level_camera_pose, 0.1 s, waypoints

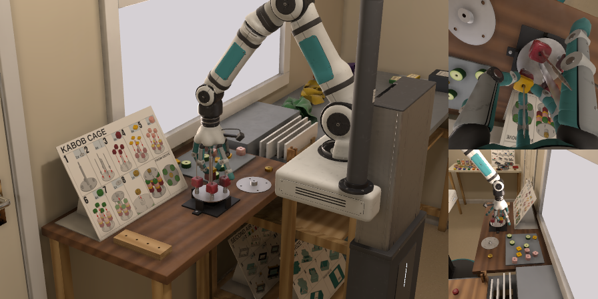R -43 949 2000, 0 100 0, -94 0 -33, 29, tips 0 -22 147, 103 -34 137, 13 18 147, -15 19 146, -104 -33 137. Base. Camera 1918, 0 41 91, 100 0 0
R489737750500600500406500467029t500500500i500500500m500500500r500500500l500500500 B500500500

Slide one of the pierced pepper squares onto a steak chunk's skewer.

R489737750501600498406500467026t500501500i501500499m499499500r502499499l499499499
